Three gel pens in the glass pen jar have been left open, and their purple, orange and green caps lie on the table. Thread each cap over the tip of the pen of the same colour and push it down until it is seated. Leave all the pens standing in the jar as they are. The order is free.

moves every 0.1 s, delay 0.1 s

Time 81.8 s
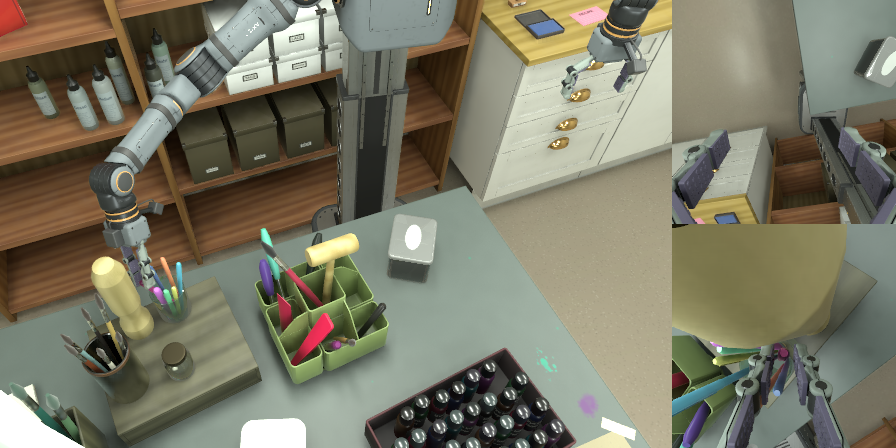C553 R396756409511590457413529539021e423695507 L632690481500600500402500482106e642608559

hold
R501498501500500500488
hold
hold
hold
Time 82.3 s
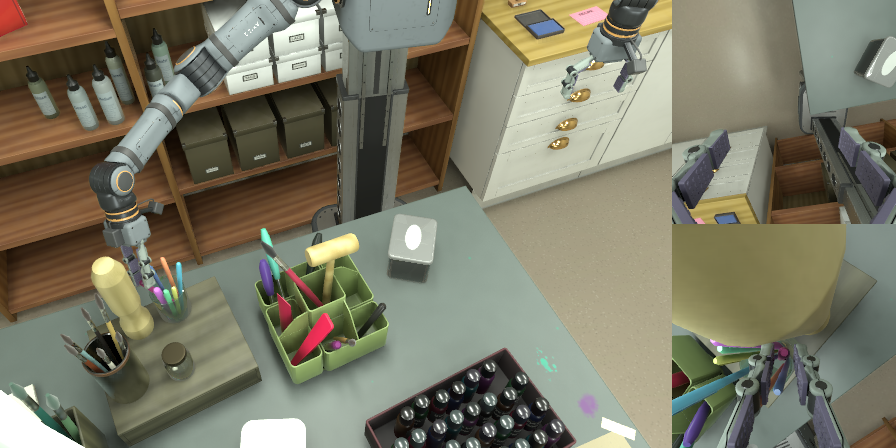C553 R396756409511590457413529539021e424695507 L632690481500600500402500482106e642608559

hold
hold
hold
hold
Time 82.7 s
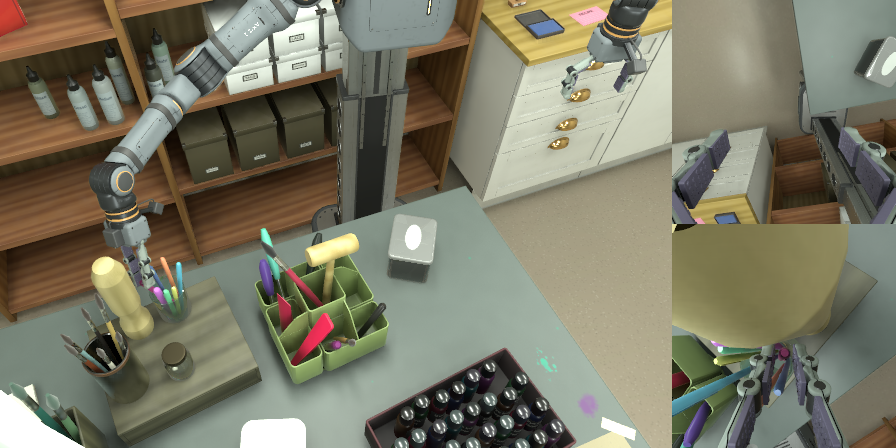C553 R396756409511590457413529539012e424695507 L632690481500600500402500482106e642608559

hold
hold
R501499502500500501497
R501499502500500501497
R501499502500500501497
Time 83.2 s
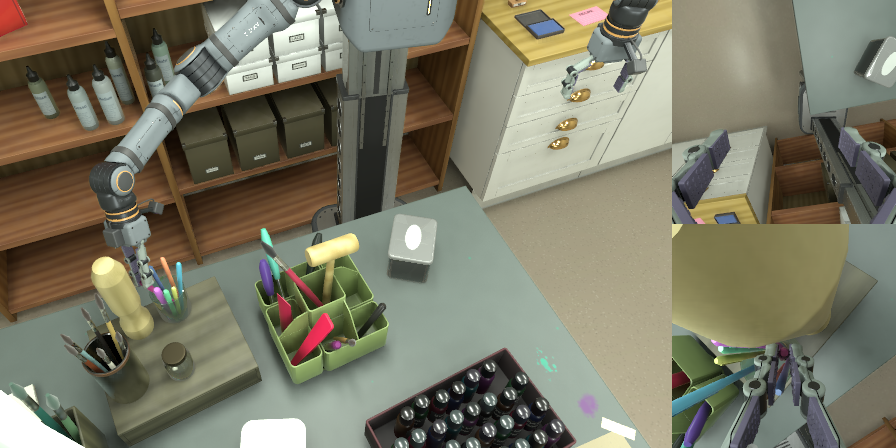C553 R396756409511590457412529539011e423695507 L632690481500600500402500482106e642608559

hold
hold
R500498502497500500500
R501497502495499501500
R501496503493499503500
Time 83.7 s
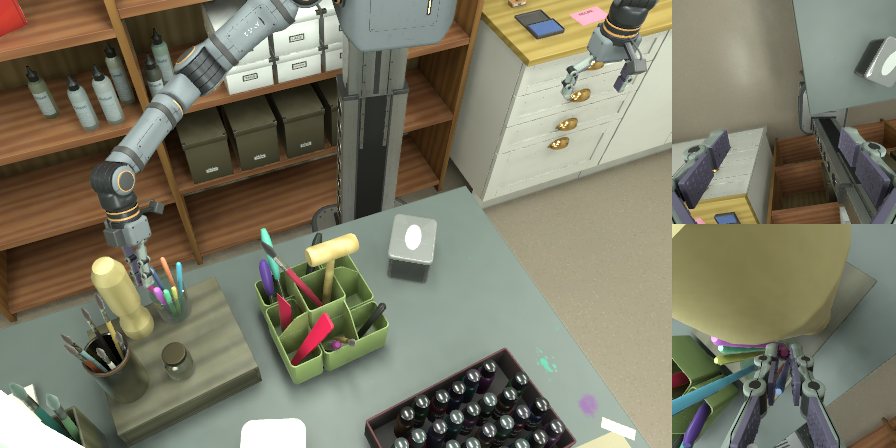C553 R396756409510589456412529538011e422695509 L632690481500600500402500482106e642608559

R503495503493498506500
R504495503494498508500
R505495502495498510500
R506495501496498510500
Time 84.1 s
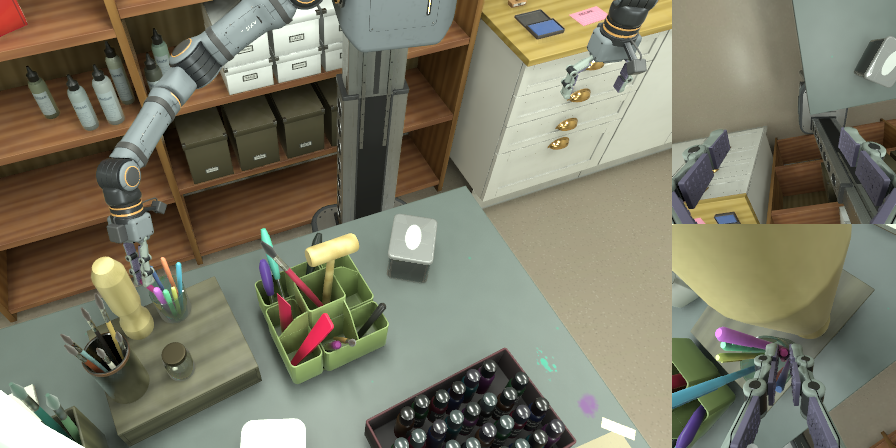C553 R396755409506586450410526535011e419693515 L632690482500600500402500482106e642608559

R506496501498498510500
R505497500499498509500
R504498501500498508500
R503498501
